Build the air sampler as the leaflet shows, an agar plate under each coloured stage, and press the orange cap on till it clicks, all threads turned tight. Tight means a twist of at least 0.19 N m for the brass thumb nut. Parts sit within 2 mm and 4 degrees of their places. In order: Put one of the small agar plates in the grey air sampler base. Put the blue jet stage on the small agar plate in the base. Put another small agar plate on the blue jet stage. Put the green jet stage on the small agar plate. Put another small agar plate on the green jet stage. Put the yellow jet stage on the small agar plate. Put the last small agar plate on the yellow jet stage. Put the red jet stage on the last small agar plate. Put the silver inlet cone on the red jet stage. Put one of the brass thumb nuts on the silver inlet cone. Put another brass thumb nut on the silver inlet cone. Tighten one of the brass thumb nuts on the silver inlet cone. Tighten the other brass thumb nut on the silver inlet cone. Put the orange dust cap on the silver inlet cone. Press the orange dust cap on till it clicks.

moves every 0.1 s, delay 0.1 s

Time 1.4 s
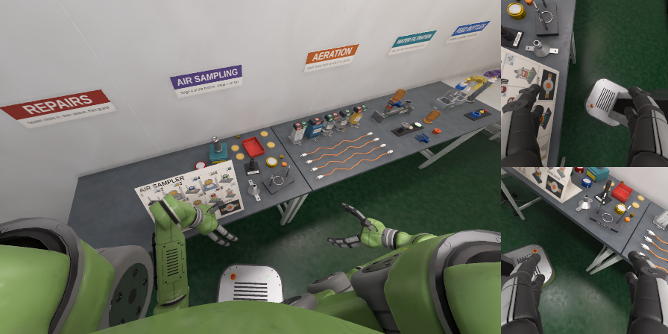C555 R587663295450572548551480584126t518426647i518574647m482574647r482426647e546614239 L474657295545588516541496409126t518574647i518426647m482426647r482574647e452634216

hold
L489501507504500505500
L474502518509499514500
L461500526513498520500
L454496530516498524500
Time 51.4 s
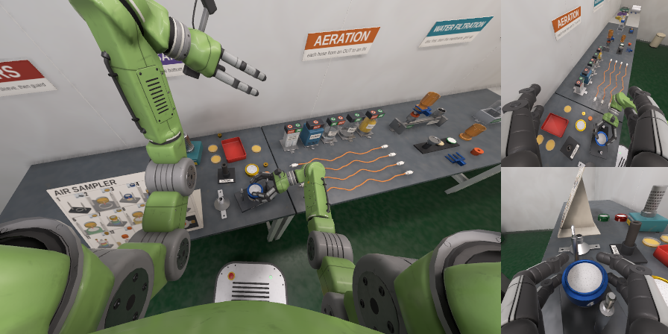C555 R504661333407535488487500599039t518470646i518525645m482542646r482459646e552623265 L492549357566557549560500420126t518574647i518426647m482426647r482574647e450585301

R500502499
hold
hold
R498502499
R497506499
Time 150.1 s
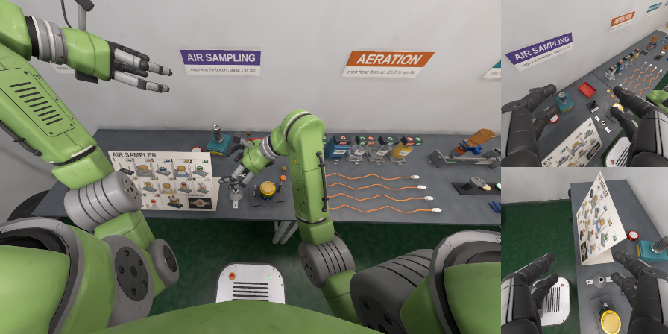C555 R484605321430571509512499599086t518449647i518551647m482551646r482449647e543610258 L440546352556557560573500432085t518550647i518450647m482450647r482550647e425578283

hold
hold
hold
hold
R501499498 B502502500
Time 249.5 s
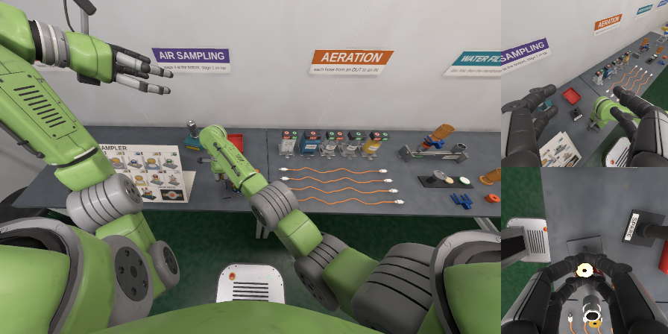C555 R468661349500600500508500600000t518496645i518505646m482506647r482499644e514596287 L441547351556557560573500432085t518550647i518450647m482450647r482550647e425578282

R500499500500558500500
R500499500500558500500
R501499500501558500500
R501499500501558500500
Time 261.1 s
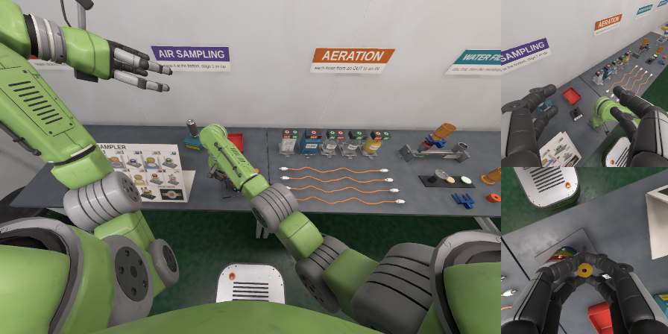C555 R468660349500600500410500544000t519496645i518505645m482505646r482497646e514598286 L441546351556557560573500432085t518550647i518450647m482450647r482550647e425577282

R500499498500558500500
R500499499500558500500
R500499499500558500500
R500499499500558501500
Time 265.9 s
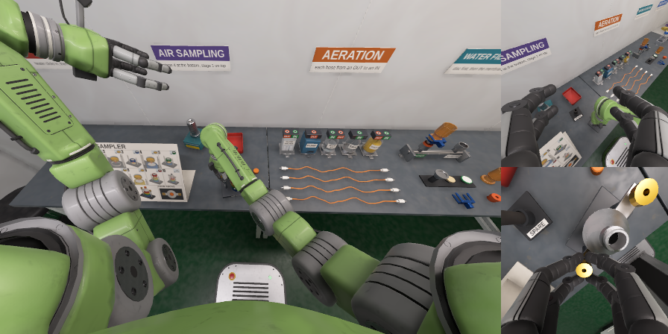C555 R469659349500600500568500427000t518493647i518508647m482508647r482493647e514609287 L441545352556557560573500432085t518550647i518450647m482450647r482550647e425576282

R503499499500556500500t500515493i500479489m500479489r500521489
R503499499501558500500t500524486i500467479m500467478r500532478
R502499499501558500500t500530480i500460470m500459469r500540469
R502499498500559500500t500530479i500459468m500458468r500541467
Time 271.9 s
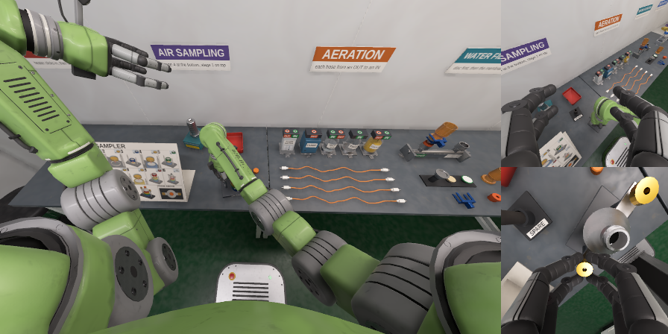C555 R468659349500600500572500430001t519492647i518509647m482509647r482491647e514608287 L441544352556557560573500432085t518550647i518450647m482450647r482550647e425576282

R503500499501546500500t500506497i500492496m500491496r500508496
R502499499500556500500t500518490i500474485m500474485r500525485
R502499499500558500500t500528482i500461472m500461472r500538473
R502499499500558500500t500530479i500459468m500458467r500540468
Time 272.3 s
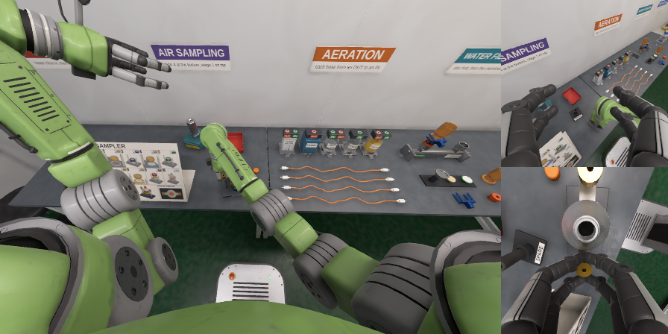C555 R469659349500600501514501401000t519495646i518505646m482506646r482495645e514607287 L441544352556557560573500432085t518550647i518450647m482450647r482550647e425576283

R502499499500558500500m500459468r500539470
R502499498500558500500
R502499497500559500500t500529480
R501499498500559500500
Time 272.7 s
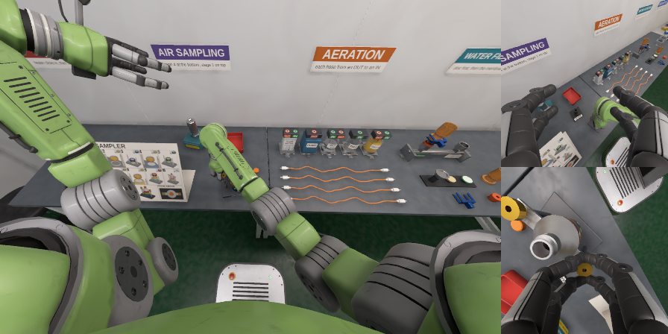C555 R469659349500600501434501425000t519496645i518505645m482505646r482498644e515604286 L441544351556557560573500432085t518550647i518450647m482450647r482550647e425576282

R501499498500558500500
R501499498500558500500
R501499498500558500500
R501499498500559500500
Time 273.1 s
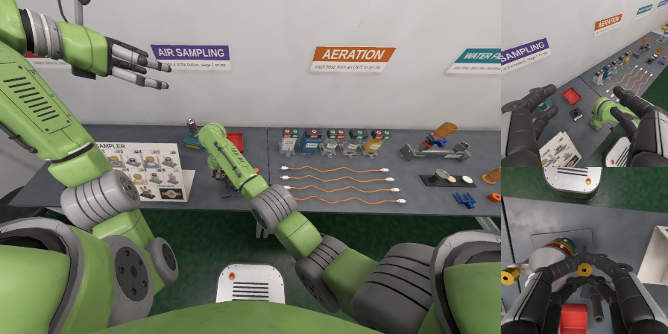C555 R468659349501600500400501502000t519496645i518505645m482505646r482499644e514599286 L441544351556557560573500432085t518550647i518450647m482450647r482550647e425576282

R500499498500558500500
R500499498500558501500
R500499498500558500500
R500499498500558500500i500461470m500457466r500535472
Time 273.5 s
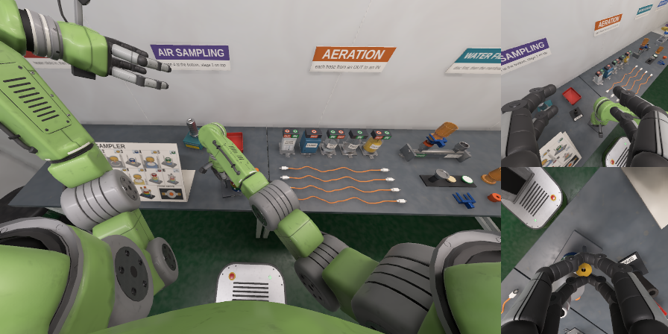C555 R468659349501600500436501577000t519497645i518504645m482507647r482499644e514594286 L441544351556557560573500432085t518550647i518450647m482450647r482550647e425576282

R500499499500558500500
R500499499500558501500
R500498499501558500500t499528481
R500499499501559500500
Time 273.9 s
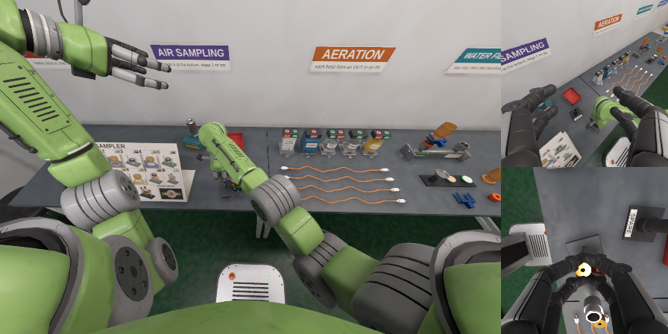C555 R468659349500600499517501599000t519497645i518504645m482507648r482499644e513589287 L441544351556557560573500432085t518550647i518450647m482450647r482550647e425576282

R500499500500559500500i500461469
R500499499500558501500
R500499499500558500500
R500499498500558500500
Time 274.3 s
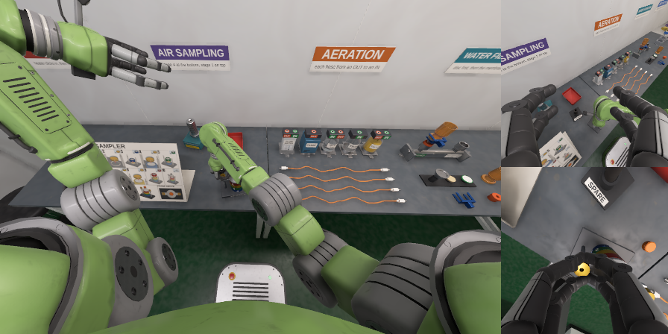C555 R468659349500600499586500551000t519496646i518504646m482507648r482500643e513588288 L440544352556557560573500432085t518550647i518450647m482450647r482550647e425576282

R500499498501555500500i500461469m500457466r500534473
R500499498501535500500t499521487i500470480m500466477r500525483
R501500499500513500500t499503497i500492495m500488492r500504497
R501500499500503501500t499491501i500509501m500505499r500488503
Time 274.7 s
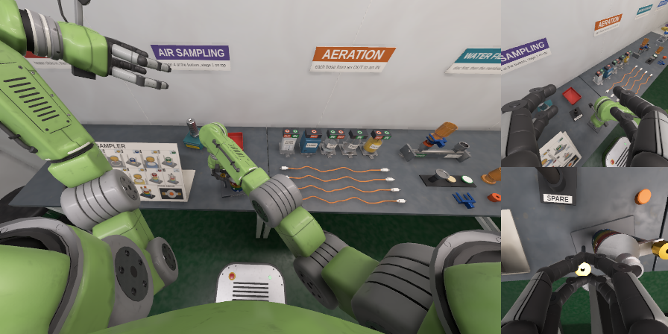C555 R468659349500600500600500490000t519496646i518504645m482508648r482499643e514588287 L441544352556557560573500432085t518550647i518450647m482450647r482550647e425576282

R501499499t499490501i500511501m500507499r500487503
R501499499500500500500r500488503
Rt500495501m500504500r500492502
Ri500505501
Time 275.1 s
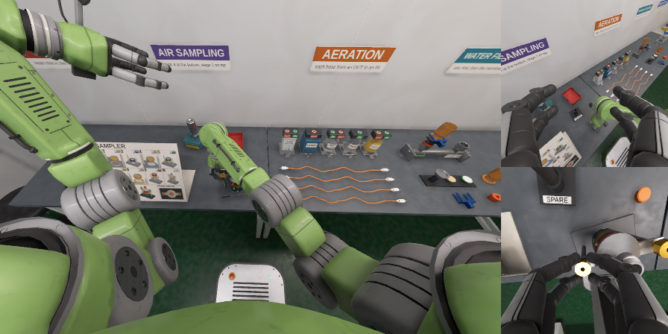C555 R468659349499600500599501489009t518486647i518511646m482514647r482487646e514588287 L441544352556557560573500432085t518550647i518450647m482450647r482550647e425576282

R502499499500496500500i500505501r500499500e500504501
R501499499500477500500t500501500i500505501
R500499499500456500500t500501500
R499498500500446500500i500501500
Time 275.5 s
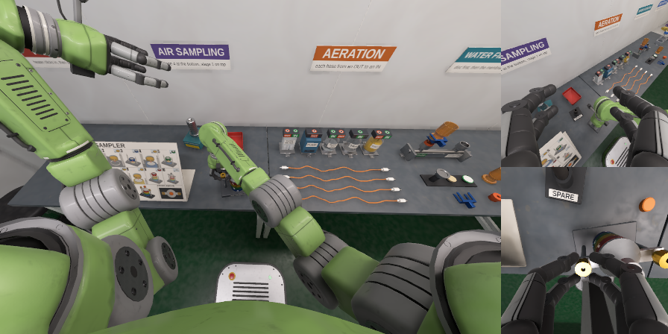C555 R468658349500600500599500512014t518485647i518516647m482514646r482486646e514589287 L441543352556557560573500432085t518550647i518450647m482450647r482550647e425575282

R500499499500443500500i500499500
R501499499500443501500i500498500
R502500499500444501500m500502501
R502500499500444500500
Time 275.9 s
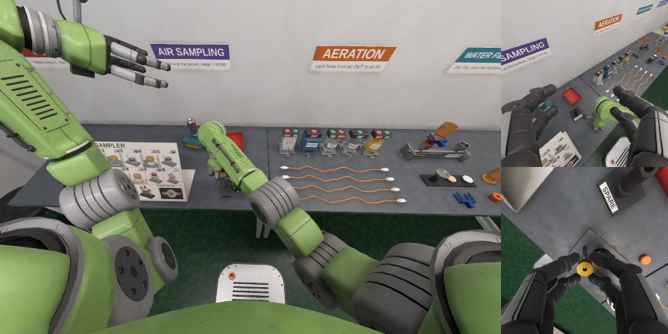C555 R468658349500600500557500582013t518486647i518515647m482514646r482486646e514592287 L441543352556557560573500432085t518550647i518450647m482450647r482550647e425575283

R501500499500444500500
R501499499500443500500
R501499499500443500500
R501499498500444500500
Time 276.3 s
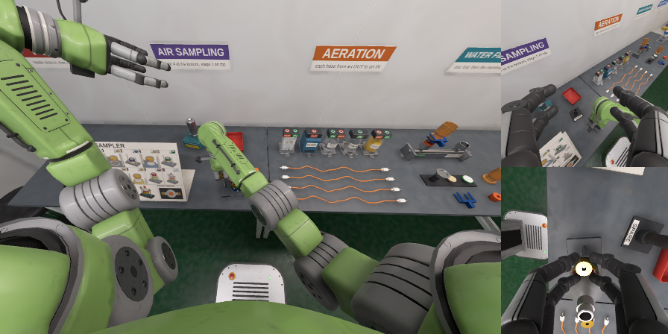C555 R468658349500600500477500597013t518486647i518515647m482515647r482486646e514595287 L441543351556557560573500432085t518550647i518450647m482450647r482550647e425575282

R501499499500444501500
R501500499500444500500
R501499499500444500500
R501499498500444500500
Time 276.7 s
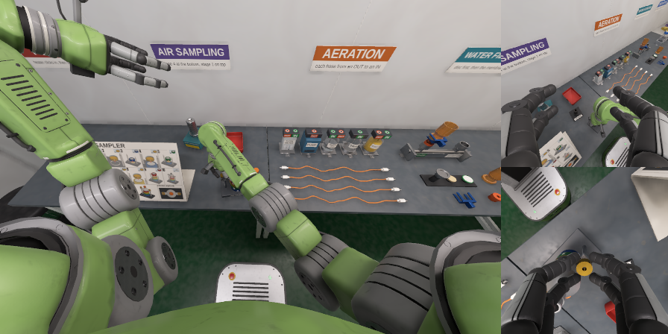C555 R468658349500600500413500549013t518486647i518515647m482515647r482486646e514598287 L441543352556557560573500432085t518550647i518450647m482450647r482550647e425575283

R502500499500443500500
R502500499500443500500
R501499500500444500500
R501499499500444500500
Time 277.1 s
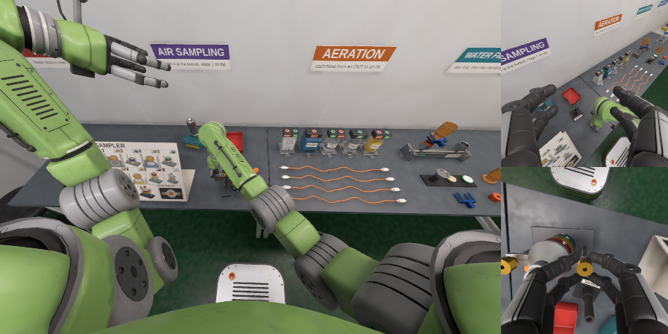C555 R468658349500600500405500467013t518486647i518515647m482515647r482486646e514602287 L441543352556557560573500432085t518550647i518450647m482450647r482550647e425575283

R501498499500443500500
R501499498500444500500t500499500
R501499499500443500500
R501500499500444500500
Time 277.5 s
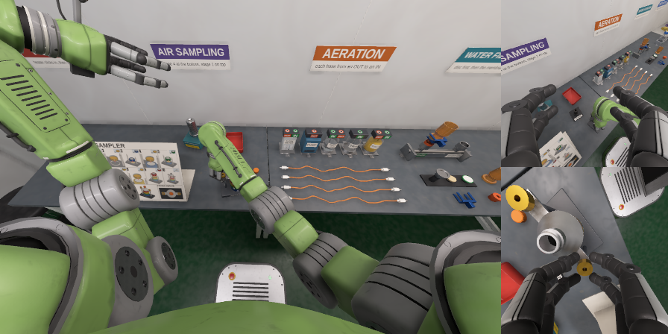C555 R468658349500600500461500408013t518486647i518515647m482515647r482486646e513604287 L441543351556557560573500432085t518550647i518450647m482450647r482550647e425575282

R501499499500444500500t500498500i500502500m500502500r500497501
R501499499500443500500t500492500i500508500m500508500r500492501
R501499499500444500500t500490500i500510500m500510500r500490500
R501499498500444500500
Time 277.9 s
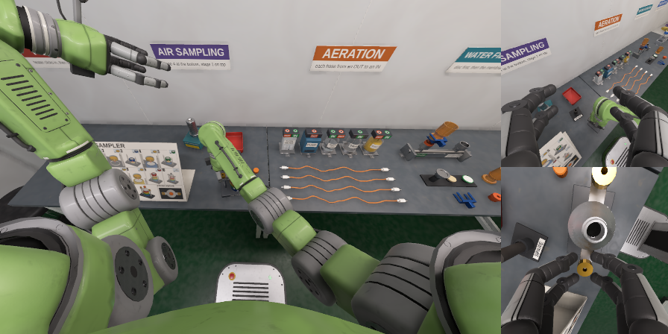C555 R468658349500600500543500410021t518481647i518518647m482518647r482482647e513607288 L441543352556557560573500432085t518550647i518450647m482450647r482550647e425575282

R501499498500447501500
R501499499500467501500
R502500499500488500500i500502500
R500501496
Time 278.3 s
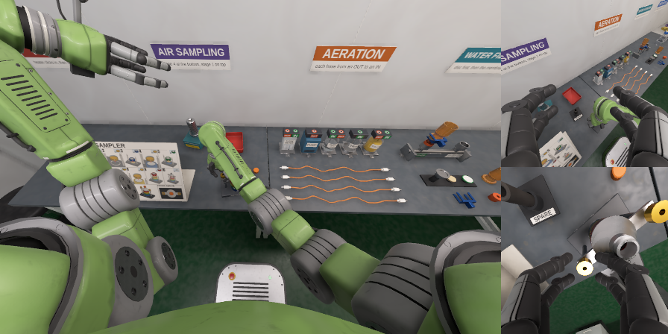C555 R468657349500600500587500450032t518475647i518523646m482525647r482476646e513609288 L441543352556557560573500432085t518550647i518450647m482450647r482550647e425575283

R498501492t500504499i500498500m500496499r500502500
R496501490t500506499i500496500m500494499r500504500
R496500490t500505500m500494500
Rt500504500i500496500m500495500r500504500
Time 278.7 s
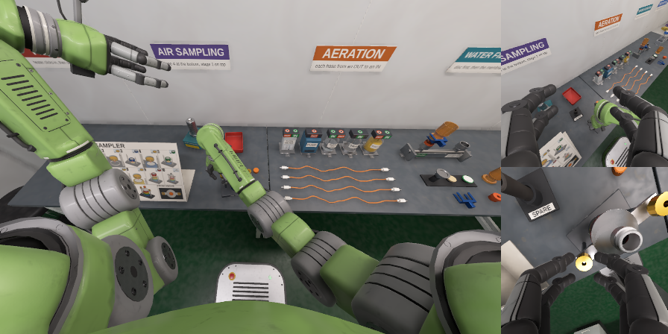C555 R466658346500600500587500450026t518479646i518522646m482521646r482478646e513609286 L441543352556557560573500432085t518550647i518450647m482450647r482550647e425575282

R500499497t500504500i500496500m500496500r500504500
Rt500499500i500496500m500495500r500504500
Ri500501500m500495500r500504500
Ri500501500m500495500r500504500
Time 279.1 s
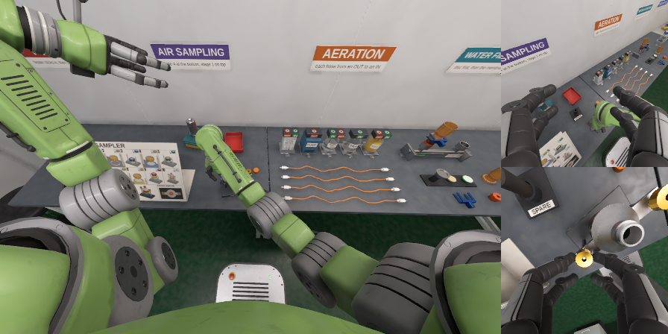C555 R466658345500600500587500450023t518480647i518519647m482516647r482482646e513610286 L441543352556557560573500432085t518550647i518450647m482450647r482550647e425575282

R501499499500501500500m500495500r500504500
R500499499501507500500r500504500
R499499500501515500500r500504500
R498499501500522500500t500501500i500498500r500501500
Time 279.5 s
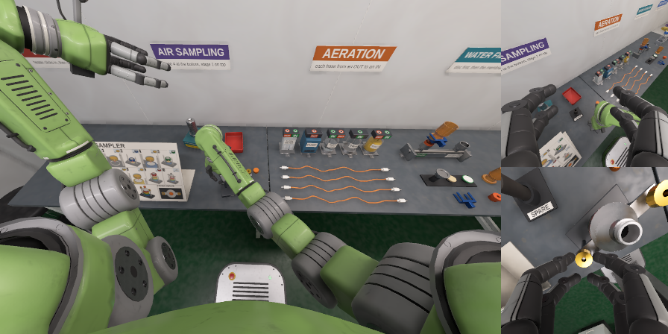C555 R465658346500600500583500444025t518479647i518520647m482511647r482487646e512610285 L441543352556557560573500432085t518550647i518450647m482450647r482550647e425575282

R497499502500527500500t500514495i500481493m500483491r500516492
R498499503500532500500t500525488i500466482m500468480r500531481
R498499503500534501500t500531483i500457472m500461471r500538472
R499499504501535501500i500458474m500466475r500534476
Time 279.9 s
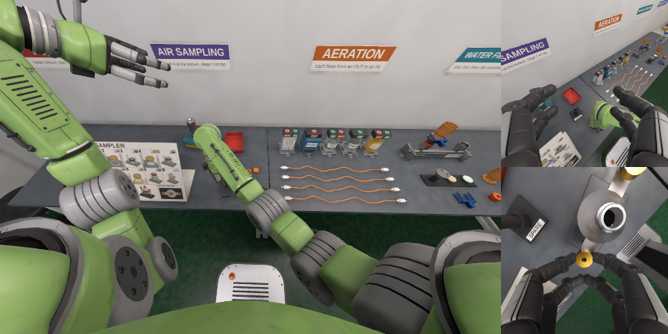C555 R464658347500600500552500415018t518483645i518517646m482504643r482494643e511607287 L441543352556557560573500432085t518550647i518450647m482450647r482550647e425575282

R499498504501535500500m500466475r500534476
R499498504500535500500
R500498504500535500500
R501498504500534500500
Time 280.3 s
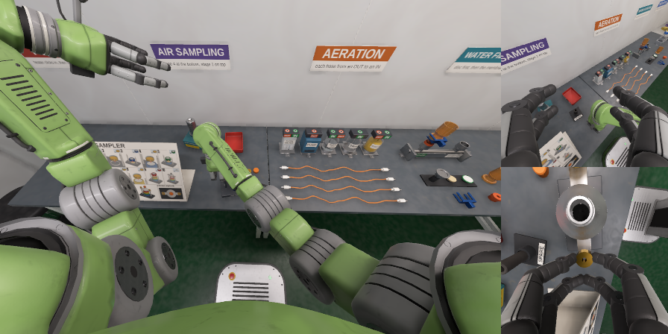C555 R463658349500600500503500400017t518483645i518517646m482503643r482494643e511604288 L441543351556557560573500432085t518550647i518450647m482450647r482550647e425575282

R502498504500534500500
R502498504501535500500
R503498504501535500500
R503498504500533500500
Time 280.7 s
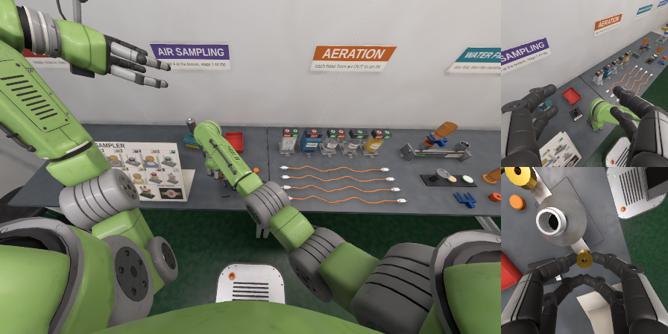C555 R464659351501600500454500411016t518484645i518516646m482503643r482494643e511601289 L441543351556557560573500432085t518550647i518450647m482450647r482550647e425575282

R502498504500530500500
R501498503501524500500
R501499502501517500500t500519489i500473482r500536475
R502499501500510500500
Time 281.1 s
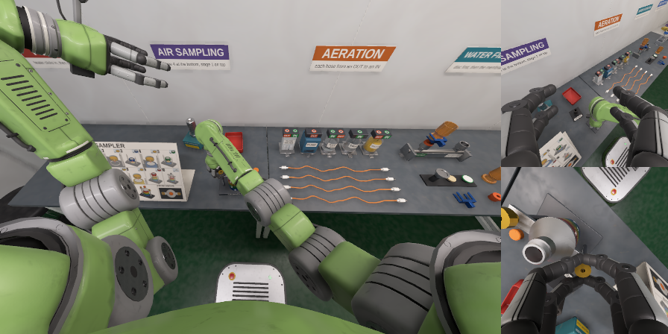C555 R465658353501600500423501436000t519493641i518503640m482503643r482494643e510599290 L440543352556557560573500432085t518550647i518450647m482450647r482550647e425575283

Rt500491505i500509506m500507503r500496503
R501498500t499494505i500507505
Rt499496504i500506505m500506503r500497503
Rt500501502
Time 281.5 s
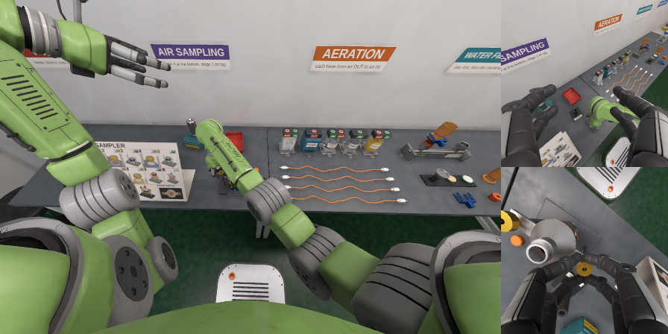C555 R465658353500600500419500441004t519488646i518508645m482508645r482491645e511598291 L441543352556557560573500432085t518550647i518450647m482450647r482550647e425575283

Rt500500499i500499500m500498500r500502500
Rt500497500i500502500m500501500r500498500
Rt500491500i500509500m500509500r500491500
Rt500489501i500514501m500515501r500486501
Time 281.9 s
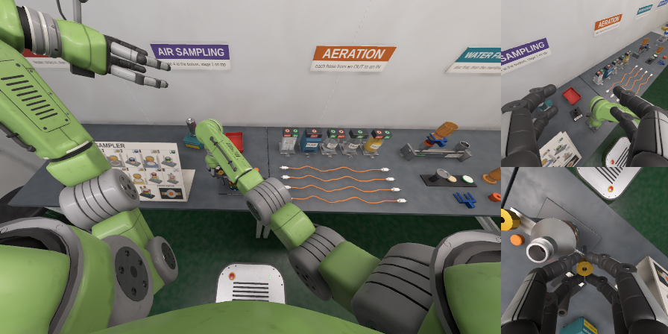C555 R465658353501600500420500441007t518487646i518510646m482509646r482490646e511598291 L441543352556557560573500432085t518550647i518450647m482450647r482550647e425575282

Rm500513500r500488500
Rt500495500m500508500r500492500
Ri500503500
Rt500496501
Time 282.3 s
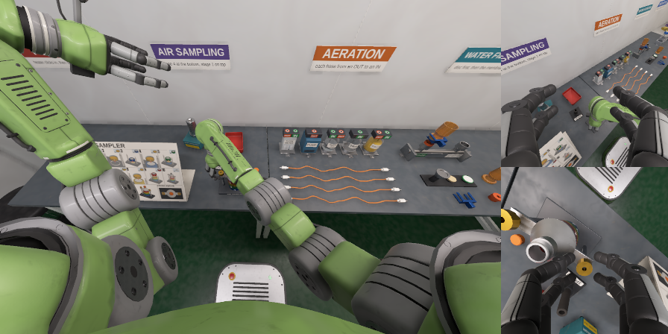C555 R465658353501600500420500441028t518479646i518523647m482523646r482477647e511598291 L441543352556557560573500432085t518550647i518450647m482450647r482550647e425575282

Rt500496501
hold
Rt500495501
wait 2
R502493499t500494501
R502484499
R502474499
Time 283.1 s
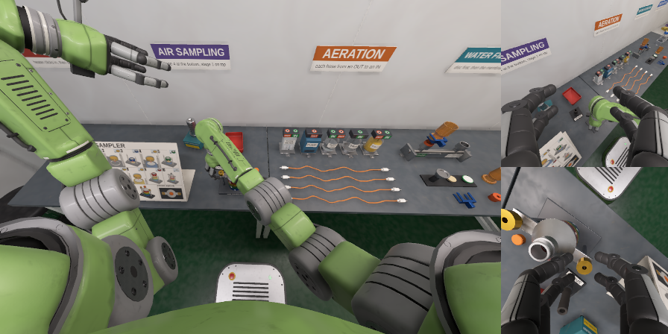C555 R465656353501600500420501441033t518474647i518523647m482523647r482476647e511598291 L441543352556557560573500432085t518550647i518450647m482450647r482550647e425575283

R502467499500498501500t500503500i500498500m500498500r500503500
R505467498500489500500t500505500
R510471498500478500500t500506500
R518478499500468500500t500505499i500492498m500492498r500508498
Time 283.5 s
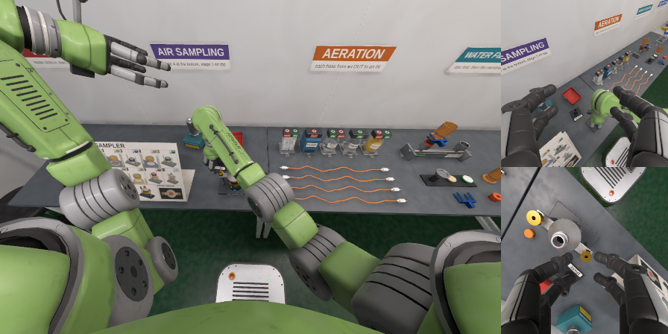C555 R466644353500600500427500432029t518477647i518522647m482522646r482479647e511592291 L441543351556557560573500432085t518550647i518450647m482450647r482550647e425575282

R525484499500460500500t500502500i500499500m500499500r500501500
R530491499499454500500r500499500
R532495499499450500500m500503501
R532499499500447500500i500502500
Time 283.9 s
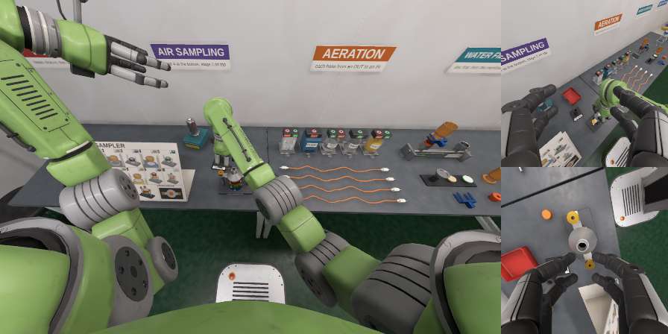C555 R477638353499600500480500402024t518479647i518520647m482520646r482481646e516594289 L441543352556557560573500432085t518550647i518450647m482450647r482550647e425575282

R531502498500447500500e516505495
R530507498500448499500e515505496
R529512498500450500500
R523520498500456500500
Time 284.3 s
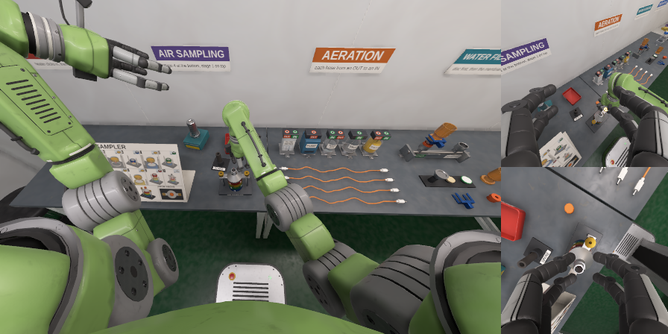C555 R490641353500600500555500416025t518479647i518521647m482521647r482479646e523599287 L440545351556557560573500432085t518550647i518450647m482450647r482550647e425576282

R515522500500465500500
R508522499500477499500
R503517499500488500500
R501508499
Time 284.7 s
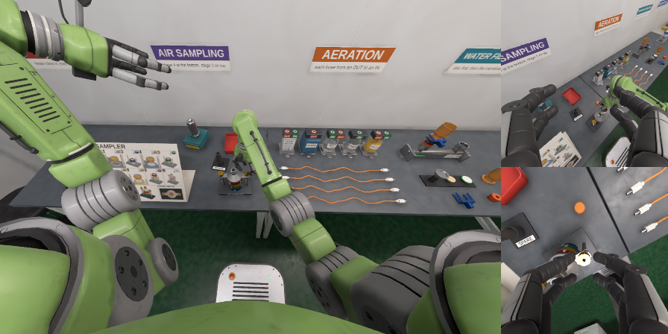C555 R495650353500600499586500448025t518479647i518521647m482521647r482479646e527608286 L440545352556557560573500432085t518550647i518450647m482450647r482550647e425576282

R501501499500499500500
R501499498
hold
R501500499
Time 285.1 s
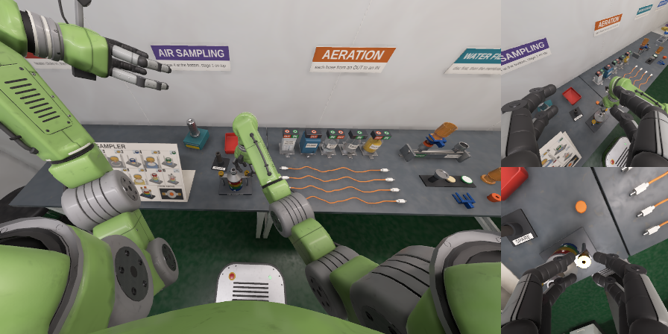C555 R495652353500600499587499450025t518479647i518521647m482521647r482479646e527609286 L440545351556557560573500432085t518550647i518450647m482450647r482550647e425576282

R501505499501499500500
R500511498t500503500i500497500m500497500r500502500
R500515498501499500500t500505500i500495500m500495500r500505500
R500514498t500506500
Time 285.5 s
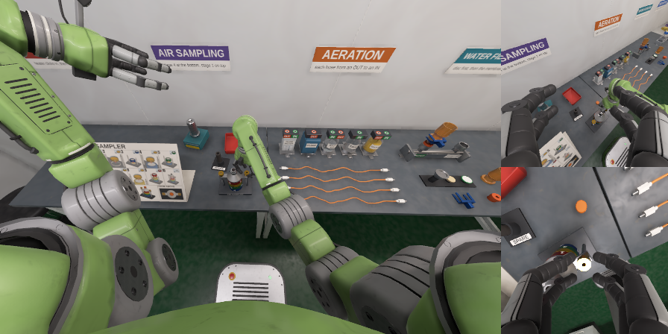C555 R495655353500600500587500451023t518481647i518520647m482520647r482481646e527611285 L440545352556557560573500432085t518550647i518450647m482450647r482550647e425576282

R501509498t500501500i500499500m500499500r500500501
R500503498t500507498i500490497m500490497r500508498
Rt500516493i500477490m500477490r500521491
Rt500526486i500464479m500464479r500534479
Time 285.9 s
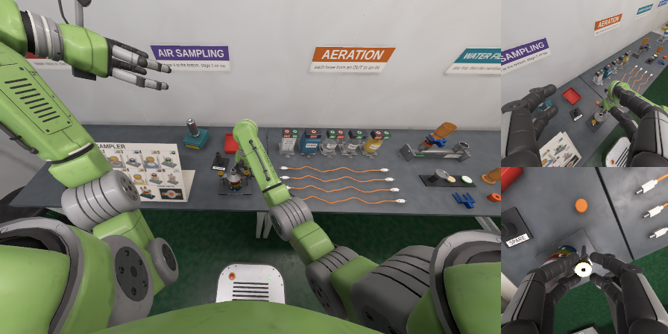C555 R495658352500600500587500451010t518487646i518513645m482513645r482488645e527613284 L440545352556557560573500432085t518550647i518450647m482450647r482550647e425576282

Rt500527484i500464475m500464475r500535475
R501499499t500521488i500472482m500471481r500530481
Rt500522486i500472480m500468477r500532477
Rt500518490i500477487m500474484r500527484
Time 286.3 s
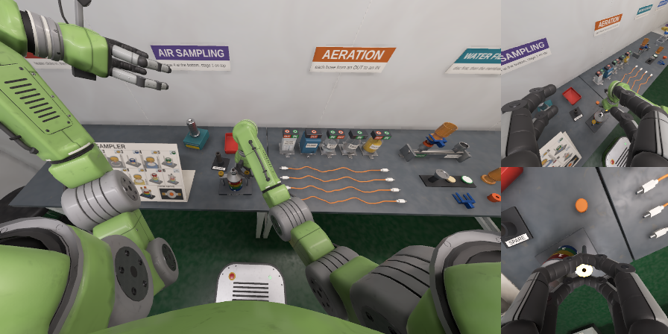C555 R495658352500600500587500452000t518495643i518502641m482503642r482496642e527613284 L440545351556557560573500432085t518550647i518450647m482450647r482550647e425576282

Rt500497504i500506506m500505505r500496505
R501499499500504500500m500504505r500497504
R501499499500524500500t500499503i500504505m500503504r500499503
R502501499500546500500t500502501i500500502m500499502r500501501
